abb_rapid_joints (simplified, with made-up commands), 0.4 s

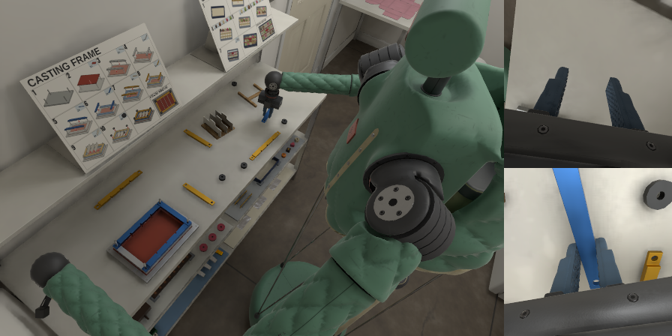R joints -37 47 21 108 49 -81 104, 376 -680 868, 0 -1 -100, -97 25 0, 19. L joints 41 38 -47 79 53 -89 -80, 843 358 936, 0 0 -100, 96 -28 0, 46. Torso joints 942. Base. Camera 389 625 2027, 1 -63 -78, -98 -15 12
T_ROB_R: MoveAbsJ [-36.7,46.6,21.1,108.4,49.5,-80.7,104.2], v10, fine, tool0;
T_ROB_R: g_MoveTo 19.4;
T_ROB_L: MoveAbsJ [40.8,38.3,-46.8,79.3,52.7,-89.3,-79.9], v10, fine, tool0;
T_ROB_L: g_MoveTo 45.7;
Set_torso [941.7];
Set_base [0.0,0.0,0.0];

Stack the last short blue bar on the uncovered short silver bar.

T_ROB_R: MoveAbsJ [-32.1,53.9,9.3,116.9,48.5,-81.1,91.1], v300, fine, tool0;
T_ROB_R: g_MoveTo 0.4;
